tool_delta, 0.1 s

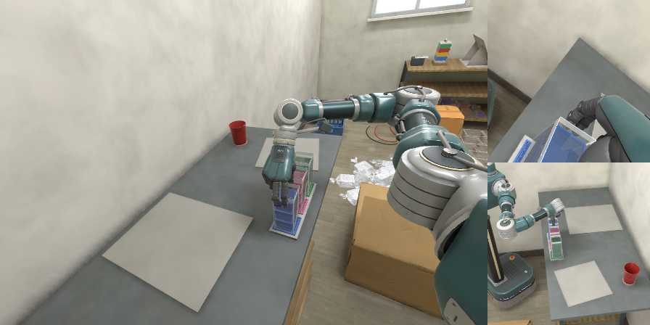R 63 438 468, 5 100 -1, -44 2 -90, 62, tips 15 7 124, 24 84 125, 6 84 125, -10 43 56, -22 42 51. Base. Camera 577, -7 56 83, 99 13 0

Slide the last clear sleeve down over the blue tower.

R500500500500500500508t500496500i500505500m500505500r500500503l501498502 B500500500
